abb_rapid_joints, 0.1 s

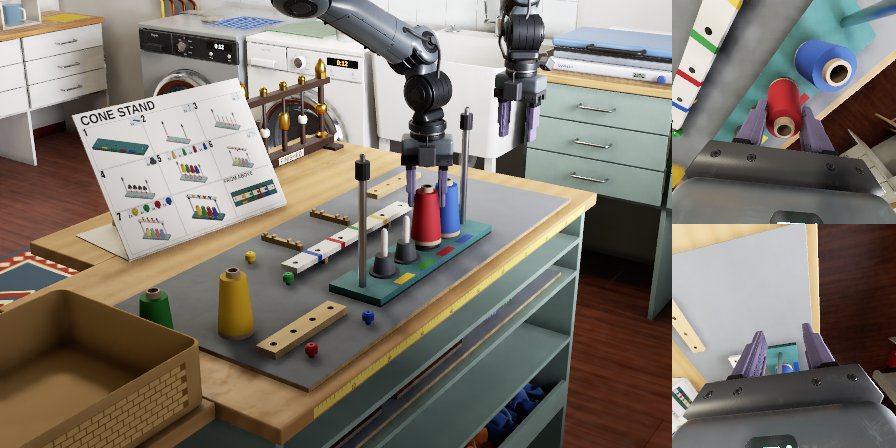R joints 62 77 -123 128 -39 -38 35, 182 -339 187, 0 0 -100, -100 0 0, 51. L joints 62 -5 -124 90 -59 -27 -54, 224 -46 122, -2 0 -100, -87 -50 2, 46. Torso joints 712. Base. Camera -615 1397 742, 55 -75 -37, -81 -59 -1
T_ROB_R: MoveAbsJ [62.2,76.5,-122.7,127.6,-39.0,-37.6,34.6], vmax, fine, tool0;
T_ROB_R: g_MoveTo 50.6;
T_ROB_L: MoveAbsJ [62.1,-5.3,-123.5,89.8,-58.9,-26.7,-54.5], vmax, fine, tool0;
T_ROB_L: g_MoveTo 46.2;
Set_torso [711.9];
Set_base [0.0,0.0,0.0];

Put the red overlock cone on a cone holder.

T_ROB_R: MoveAbsJ [62.2,76.5,-122.8,127.5,-38.9,-37.6,34.6], vmax, fine, tool0;
T_ROB_L: MoveAbsJ [61.2,-5.5,-124.2,88.2,-57.7,-26.7,-55.7], vmax, fine, tool0;
T_ROB_L: g_MoveTo 61.2;
Set_base [-0.1,-0.1,0.0];
